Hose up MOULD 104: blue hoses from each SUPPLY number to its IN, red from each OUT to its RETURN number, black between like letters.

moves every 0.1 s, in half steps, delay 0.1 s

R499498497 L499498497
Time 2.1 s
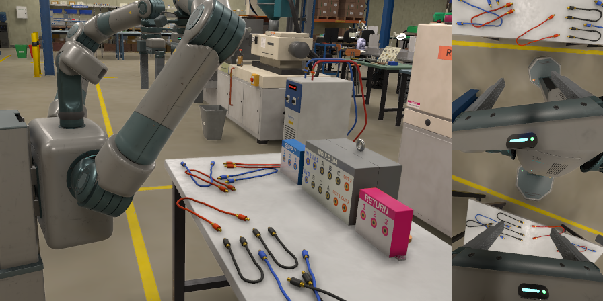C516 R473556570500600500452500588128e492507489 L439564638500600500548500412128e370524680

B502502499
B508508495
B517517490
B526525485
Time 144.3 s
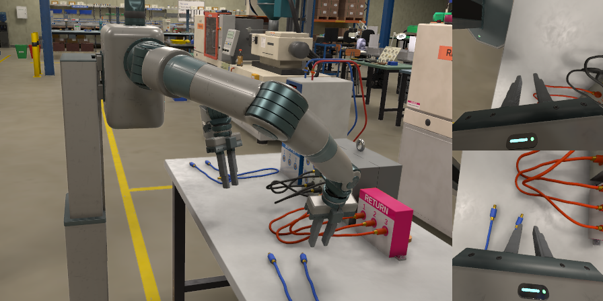C516 R566657550496591542599499511029e517545473 L504641620517597483572499569032e504578715

R465510490515530500500
hold
R492500500
hold
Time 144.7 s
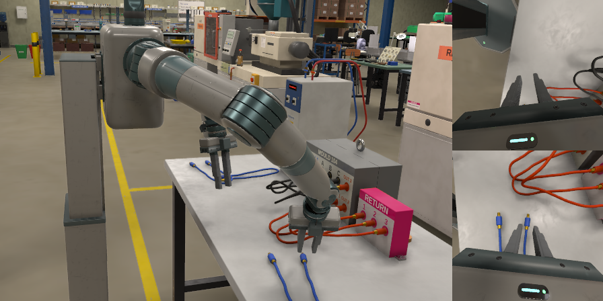C516 R561659548504587550600499493029e511546469 L502641620515597483574500567032e504578715

hold
hold
hold
R497508518
R499522533499498502500
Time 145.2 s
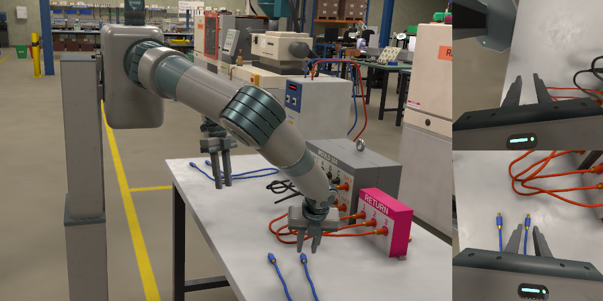C516 R561659547504587550600499493029e512546469 L502641620515597483574500567032e504578715

R498542543
R500556542
R498554529500498500500
R497544516
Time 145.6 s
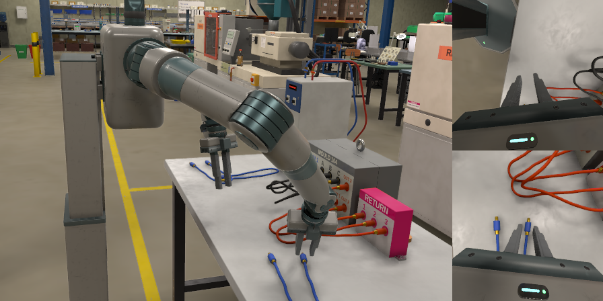C516 R561667554502587550600501495029e518551475 L502641620515597483574500567032e504578715

R496524505 L496498501
R497510503
hold
hold
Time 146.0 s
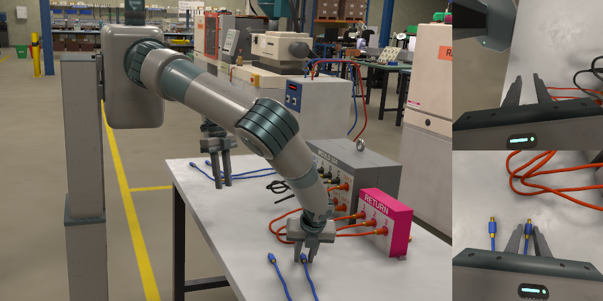C516 R561672555502586550600501495029e519553476 L502641620515597483574500567032e504578715

R498498499500500500471
hold
hold
R498498501
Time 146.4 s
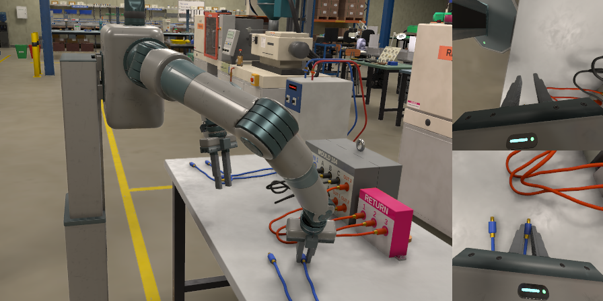C516 R561672555502586550600501495017e519553476 L502641620515597483574500567032e504578715

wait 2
R498488501
R497472503e499482496 L498498501501500498500
R497444503e493468488
R498420508502502501500e483460478
